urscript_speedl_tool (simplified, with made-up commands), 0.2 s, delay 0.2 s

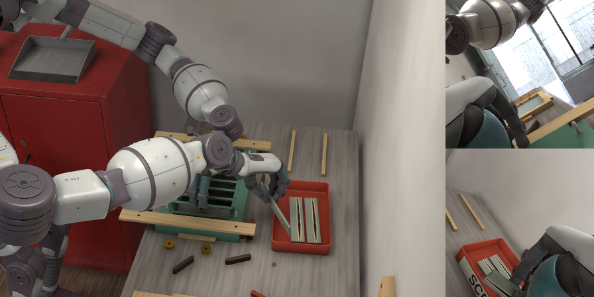R 114 1051 1115, 24 97 -1, 91 -22 36, 1, tips 21 48 152, 34 69 155, 9 69 154. L -72 1102 1129, -18 81 -56, 14 58 80, 30, tips 18 -3 154, 30 -53 143, 7 -53 139. Base. Camera 1167, 0 63 78, 100 1 0

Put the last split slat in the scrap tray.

right: speedl(in_tool([0.089, 0.102, 0.051, -0.28, -0.31, 0.81]), a=5)
right: rq_move(255)
right: set_thumb([0.000, 0.000, 0.000])
right: set_index([0.000, 0.000, 0.000])
right: set_middle([0.000, 0.000, 0.000])
left: speedl(in_tool([-0.001, 0.004, 0.000, 0.00, 0.00, 0.00]), a=5)
left: rq_move(223)
left: set_thumb([0.000, 0.000, 0.000])
left: set_index([0.000, 0.000, 0.000])
left: set_middle([0.000, 0.000, 0.000])
set_base([0.000, 0.000, 0.00])
